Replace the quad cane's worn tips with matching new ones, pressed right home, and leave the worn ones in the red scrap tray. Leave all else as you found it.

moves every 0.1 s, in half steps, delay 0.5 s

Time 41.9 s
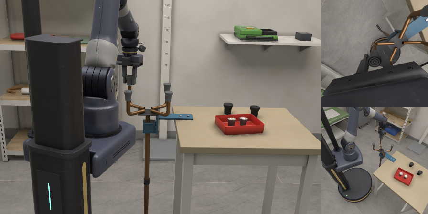C520 R470615652500600500594500465033e459503587

R501506498
R501510498
R501512498
R501510498
R501510498
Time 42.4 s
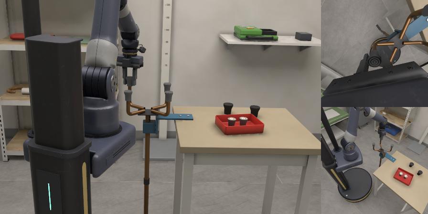C520 R471616651500600500594500465033e459504587

R501510498
R501510498
R501510498
R501510498
R501510498
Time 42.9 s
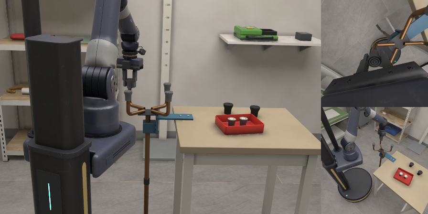C520 R471619651500600500594500465033e459505589

R501510498
R501512498
R501516498
R501520498
R500500500500500500500
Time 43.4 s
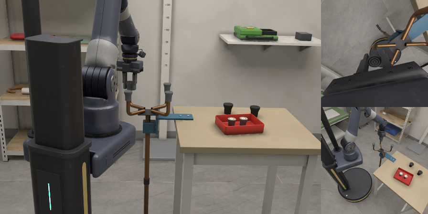C520 R471622651500600500594500465033e460506591

R501500498
hold
hold
hold
hold
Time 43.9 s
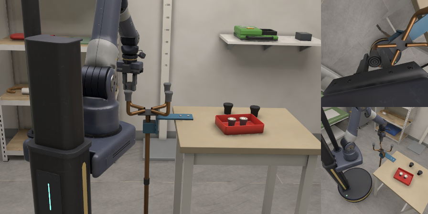C520 R471623651500600500594500465033e460506591

R501496498
R501494498
hold
hold
R501498498
hold
hold
hold
R501498498500500500513
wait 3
R501496498500500500534
R501486498
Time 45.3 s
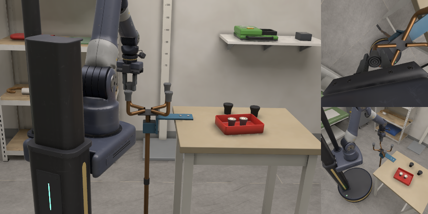C520 R471623651500600500594500465033e460506591

R501470498
R501454498
R499438493500502500500
R496424480
R494422466
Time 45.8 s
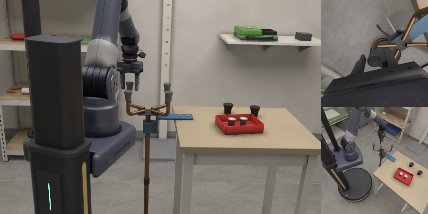C520 R471622651500600500594500465059e460505591

R491434449
R489448441
R490462444
R491476455
R494486471
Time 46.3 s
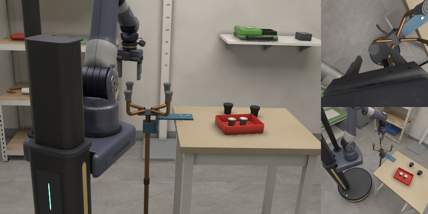C520 R470604648500600500593500464080e457500577

R497492483
R499496493
hold
hold
hold
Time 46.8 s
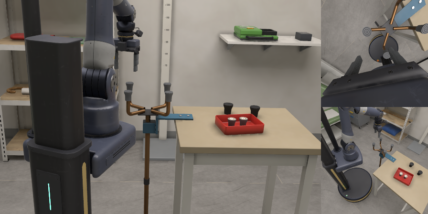C520 R467595635500600500593500464080e454496562

hold
hold
hold
hold
hold
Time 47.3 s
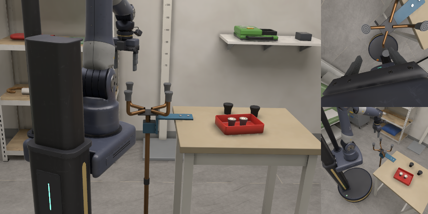C520 R467595634500600500593500464080e454496561

hold
hold
hold
hold
hold
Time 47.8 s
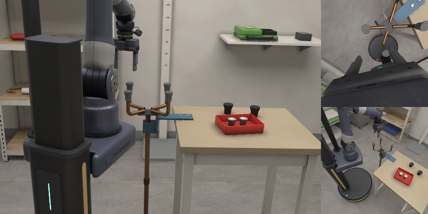C520 R467595634500600500593500464080e454496561

done
